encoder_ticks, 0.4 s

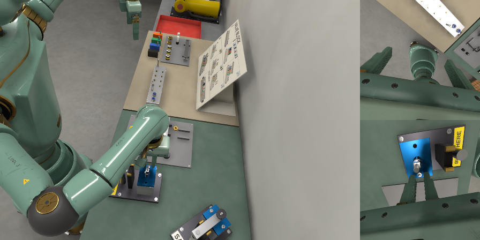R joints 103 53 -89 104 -129 118 109, 496 -283 973, -1 -6 -100, -99 16 0, 17. L joints 137 46 -103 100 161 -125 106, 466 240 1146, 0 0 -100, 17 -98 0, 110. Torso joints 275. Base. Camera 447 -652 1653, 20 61 -76, 98 -16 13
3220,2654,1037,3227,580,3395,3291,17,3611,2577,877,3181,3881,631,3257,110,275,0,0,2048

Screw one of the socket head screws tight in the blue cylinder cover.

3282,2648,958,3223,636,3345,2720,17,3611,2577,877,3181,3881,631,3257,110,275,0,0,2048
